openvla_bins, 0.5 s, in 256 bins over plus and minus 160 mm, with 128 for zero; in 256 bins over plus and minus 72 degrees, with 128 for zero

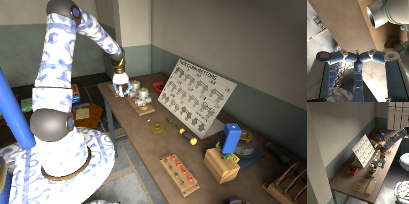R -180 -40 971, 0 82 57, 89 26 -38, 2, tips 0 -10 132, 10 6 132, -4 3 131. Base. Camera 1410, 2 -85 -52

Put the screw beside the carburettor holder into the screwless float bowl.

131 110 122 148 94 89 0 128 128 128 127 128 127 128 127 128 128 128 128
